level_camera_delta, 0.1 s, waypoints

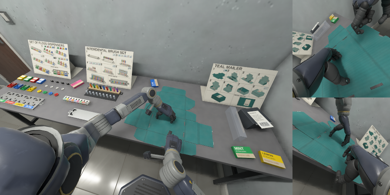R 122 629 223, 7 97 23, 28 -25 93, 34, tips 15 13 110, 15 81 111, 6 44 74, -10 41 66, -21 39 60. L 121 645 387, 1 100 1, -96 1 29, 80, tips 15 1 124, 21 -94 125, 4 -95 125, -12 -95 122, -28 -96 107. Base. Camera 661, 0 74 67, 100 0 0

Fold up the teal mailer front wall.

R501514505500500500499t500500500i500500500m500500500r500500500l499500500 L497517498499500502498t502497501i500500500m499496502r500500500l500500500 B500500500
